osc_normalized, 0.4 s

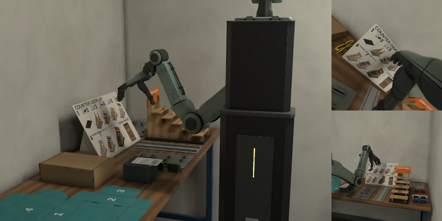R 237 613 261, 20 3 -98, 5 100 4, 115, tips 19 -31 137, 27 143 137, 5 144 138, -16 144 133. Base. Camera -1645 -138 656, 93 30 -21, 30 -95 -1

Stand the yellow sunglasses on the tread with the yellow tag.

[-0.550, 0.208, -0.079, -0.023, -0.072, -0.009, -1.00, 0.000, 0.000, 0.000, 0.000, 0.000, 0.000, 0.000, 0.000, 0.000, 0.000, 0.000, 0.000, 0.000, 0.000, 0.000]
